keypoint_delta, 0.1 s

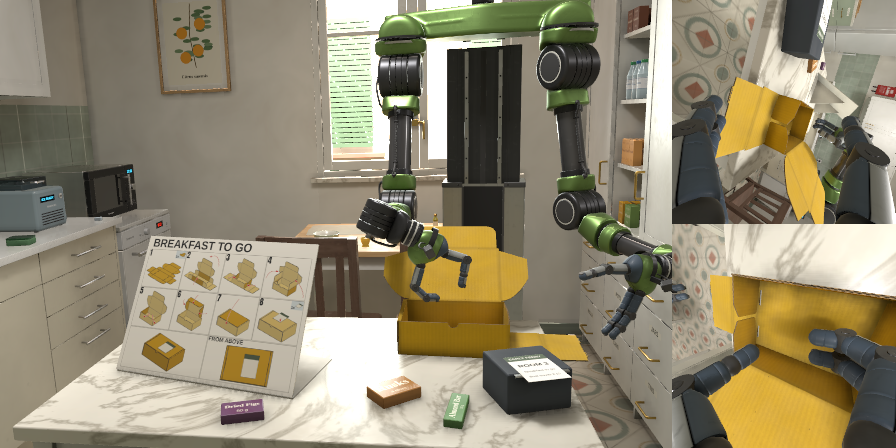R 239 401 1269, 41 90 -16, -91 41 -6, 48, tips 0 -33 130, 12 32 131, -12 32 131. L 533 407 1187, -85 47 -23, -45 -88 -12, 126, tips 0 75 145, 12 -74 147, -12 -74 147. Base. Camera 1381, -1 18 98, 100 4 0

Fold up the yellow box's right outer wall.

R501500499495502500504499500t500500500i500500500m500501501 L501500499500500500500500500t500499500i500500500m500500500 B499499500
